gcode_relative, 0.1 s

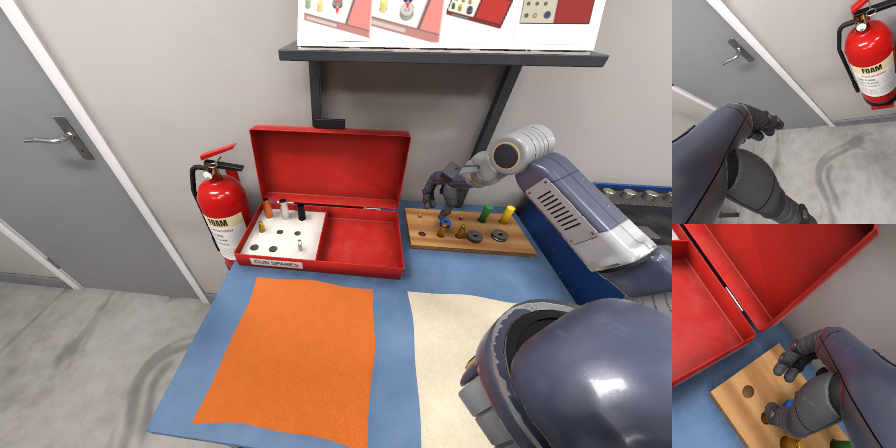R 449 -458 966, 0 0 -100, 100 -9 0, 30, tips 15 24 125, 24 69 125, 7 70 125, -10 40 66, -22 39 59. L 494 320 1178, 0 0 -100, -100 0 0, 96, tips 15 12 123, 21 -106 124, 4 -106 125, -13 -107 122, -28 -104 102. Base. Head -24 42. Camera 109 -34 1353, 68 -30 -67, -41 -91 0

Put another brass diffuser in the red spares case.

T1 G91 G1 X-2.0 Y-7.7 Z-7.2 A0.0 B0.0 C0.0 S30.3
